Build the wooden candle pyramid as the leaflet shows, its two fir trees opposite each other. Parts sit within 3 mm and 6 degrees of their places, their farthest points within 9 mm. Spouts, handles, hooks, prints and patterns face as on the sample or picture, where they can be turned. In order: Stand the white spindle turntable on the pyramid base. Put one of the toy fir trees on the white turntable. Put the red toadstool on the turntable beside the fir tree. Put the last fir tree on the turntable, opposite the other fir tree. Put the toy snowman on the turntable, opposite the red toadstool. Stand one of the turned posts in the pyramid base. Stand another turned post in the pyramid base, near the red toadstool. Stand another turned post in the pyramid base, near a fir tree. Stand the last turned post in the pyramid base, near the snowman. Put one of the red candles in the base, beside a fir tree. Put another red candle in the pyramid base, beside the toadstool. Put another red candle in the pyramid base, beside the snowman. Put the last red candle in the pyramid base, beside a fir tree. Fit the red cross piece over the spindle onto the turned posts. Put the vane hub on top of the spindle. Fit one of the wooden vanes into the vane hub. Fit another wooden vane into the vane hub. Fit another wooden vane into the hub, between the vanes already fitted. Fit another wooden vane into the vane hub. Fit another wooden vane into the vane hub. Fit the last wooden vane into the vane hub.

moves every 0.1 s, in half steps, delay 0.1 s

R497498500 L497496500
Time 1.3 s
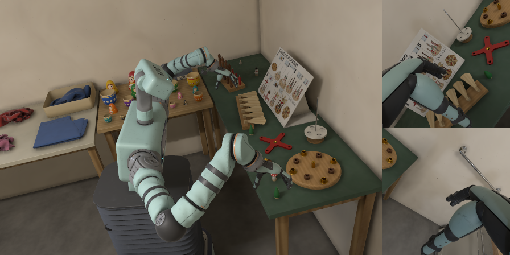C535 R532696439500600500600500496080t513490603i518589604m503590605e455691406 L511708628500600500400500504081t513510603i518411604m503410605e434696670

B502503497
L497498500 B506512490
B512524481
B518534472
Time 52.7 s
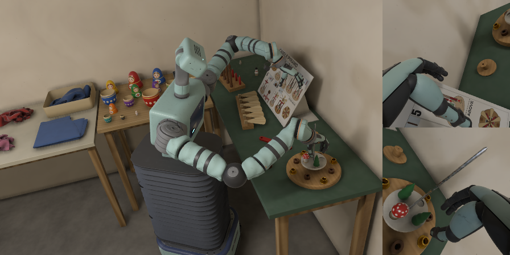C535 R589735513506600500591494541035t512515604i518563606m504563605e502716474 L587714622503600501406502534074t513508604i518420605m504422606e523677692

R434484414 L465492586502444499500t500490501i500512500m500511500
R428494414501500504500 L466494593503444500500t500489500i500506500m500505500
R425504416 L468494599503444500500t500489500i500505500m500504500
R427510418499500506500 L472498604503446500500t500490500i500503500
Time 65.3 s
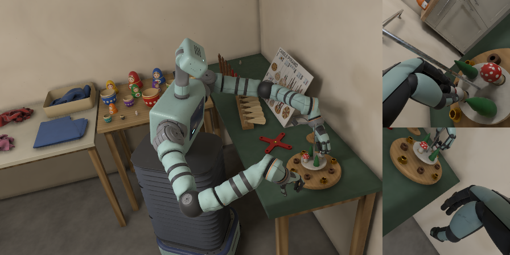C535 R554738470500600501591500541035t512515604i518563606m504563605e465717449 L601748529507600495468507594008t513473604i518453606m503454605e558715619

L497504503
L497504503
L498504501
hold
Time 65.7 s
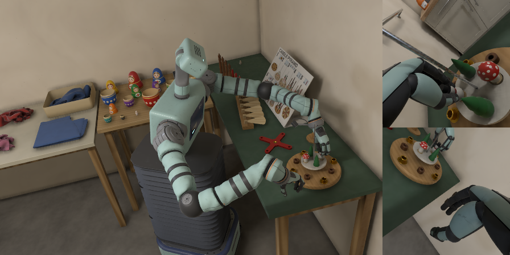C535 R554738470500600501591500541035t512515604i518563606m504563605e465717449 L601750529506600494468507594008t513473604i518453606m503454605e558716619

L498498504
L498498504
hold
hold
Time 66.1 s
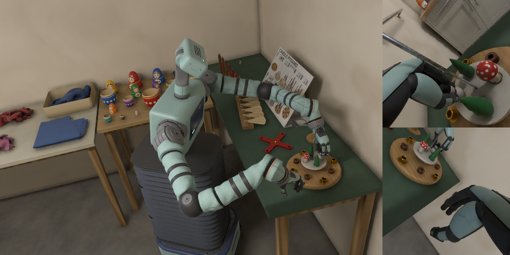C535 R554738470500600501591500541035t512515604i518563606m504563605e465717449 L601750529506600494468507594008t513474604i518453606m503454605e558716619

Lt502491498i499508497
Lt501497499i500503499
Lt500501500i500499500m500499500
Lt500501500i500499500m500498500
Lt500502500i500498500m500497500
Lt500502500i500498500m500497500
Lt500505500i500494500m500494500
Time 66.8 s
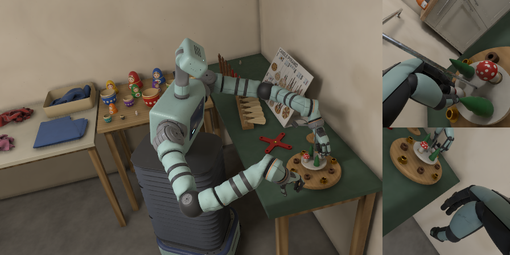C535 R554738470500600501591500541035t512515604i518563606m504563605e465717449 L601750529506600495468507594012t512476605i518451606m503451605e558716619

Lt500510500i500487499m500488500
Lt500510500i500487499m500487500
Lt500505500i500491500
hold
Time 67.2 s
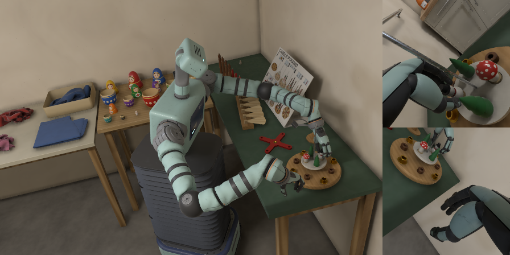C535 R554738470500600501591500541035t512515604i518563606m504563605e465717449 L601750529506600495468507594033t512485605i518439605m503439605e558716619

hold
L497494503
L497480503
L498464504t500501500i500499500m500499500
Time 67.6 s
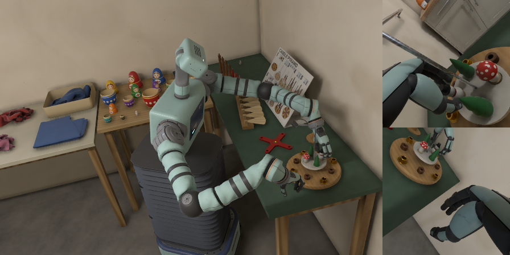C535 R554738470500600501591500541035t512515604i518563606m504563605e465717449 L601749529506600495468507594036t512485605i518436606m503437605e558715619

L498454504
L496450508500498500500
L496458529500486500500
L492470556500472500500
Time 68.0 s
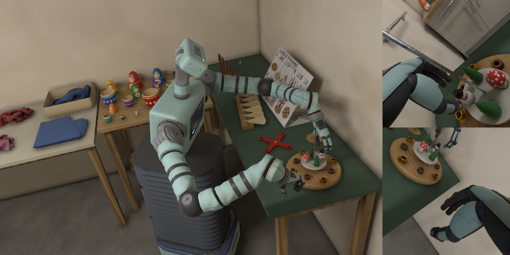C535 R554738470500600501591500541035t512515604i518563606m504563605e465717449 L600739532507600495464507593038t512486605i518436606m503436605e559711622

L490474579501460502500
L487472594500450503500
L486472602500444503500
L486474602501444502500e493462579
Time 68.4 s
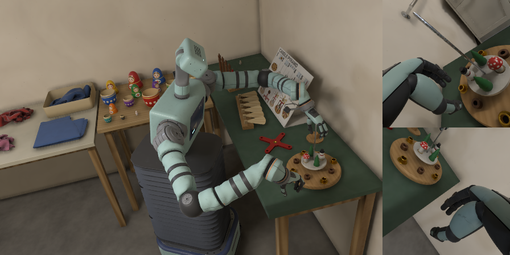C535 R554738470500600501591500541035t512515604i518563606m504563605e465717449 L598734551507600497433507574038t512486605i518435606m503436605e560706640

L486474602503446503500
L486474605503448503500
L486474608503450503500
L484474609500450503500
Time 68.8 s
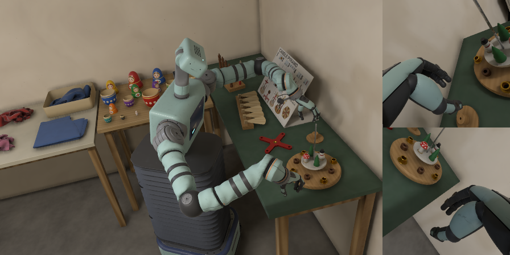C535 R554738470500600501591500541035t512515604i518563606m504563605e465717449 L595729573507600500410506543038t512486605i518435606m503436605e556697657

L483474611500452503500
L483474611503456503500
L484474609503456503500
L484474609503454503500
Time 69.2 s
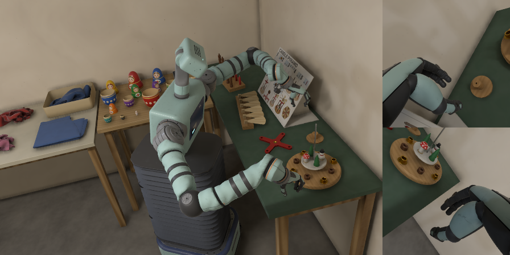C535 R554738470500600501591500541035t512515604i518563606m504563605e465717449 L592724597505600502401505510038t512486605i518435606m503436605e547688672

L481474609501456502500
L481476609500458503500
L481476609500456503500
L481476609501454502500
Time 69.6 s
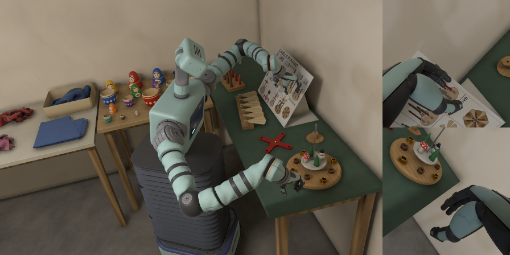C535 R554738470500600501591500541035t512515604i518563606m504563605e465717449 L588720618503600502402504481038t512486605i518435606m503436605e538682682

L480478610501456502500
L480480610500458503500
L479480609500456503500
L477480610500454503500
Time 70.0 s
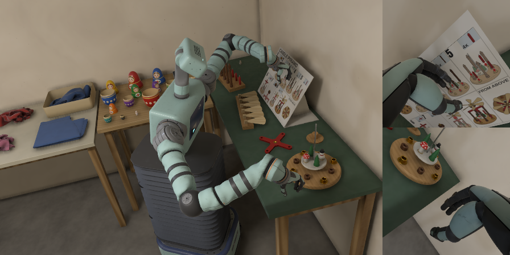C535 R554738470500600501591500541035t512515604i518563606m504563605e465717449 L584716642502600502413503450038t512486605i518435606m503436605e524677691

L477480610501454502500
L477480610501454502500
L474482610498454501500
L471484610498454501500
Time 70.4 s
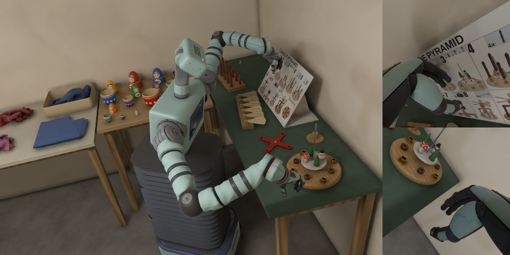C535 R554738470500600501591500541035t512515604i518563606m504563605e466717449 L579712668500600501439501421038t512486605i518435606m503436605e506671698

L470486608501452502500
L467488608501450502500e465494505
L466488606500448500500e470496504
L463490606500448500500e473492502
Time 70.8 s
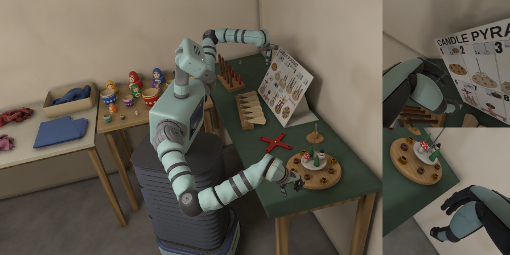C535 R554738470500600501591500541035t512515604i518563606m504563605e466717449 L572710692499600500472500404038t512486605i518435606m503436605e496669699

L460494606500448500500e476490499
L456496604500448500500
L452498599500448500500
L448500597500446500500
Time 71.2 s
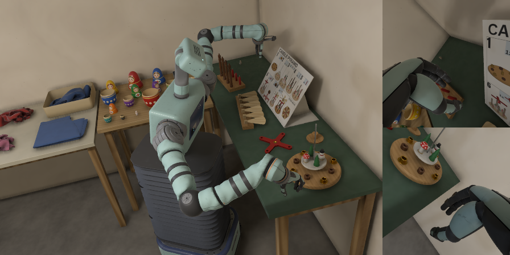C535 R554738470500600500591500541035t512515604i518563606m504563605e466717449 L563709714499600499511499401038t512486605i518435606m503436605e490666699

L445502593500446500500e492494496
L440506591500446500500e496496498
L434508589502448499500e493496498
L427510584502450499500e490496498
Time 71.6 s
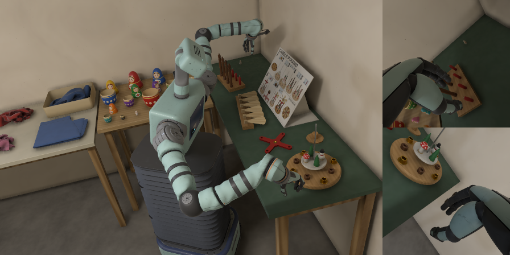C535 R555738470500600500591500541035t512515604i518563606m504563605e466717449 L552711731500600498545498411038t512486605i518435606m503436605e489665698

L420514579502458499500e486498499
L418516573500466500500e480500501
L413518567500476500500e468504503
L411518561502486499500e460506502
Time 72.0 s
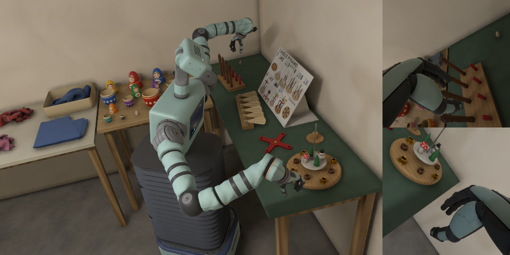C535 R555738471500600500591500541035t512515604i518563606m504563605e466717449 L533715750501600498570497429038t512486605i518435606m503436605e482665698

L411518553502492499500e456508500
L416516543500496500500e459510500
L433512532e466510500
L453506521e476508499
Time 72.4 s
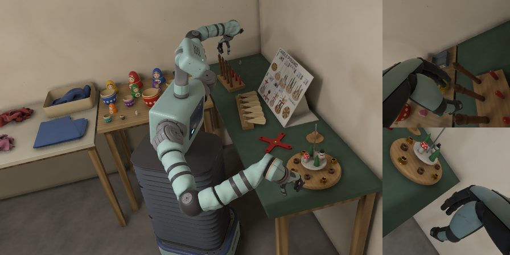C535 R554738471500600500591500541035t512515604i518563606m504563605e466717449 L515719760502600498573497432038t512486605i518435606m503436605e473667698

L475502510
L491498502
hold
hold
hold
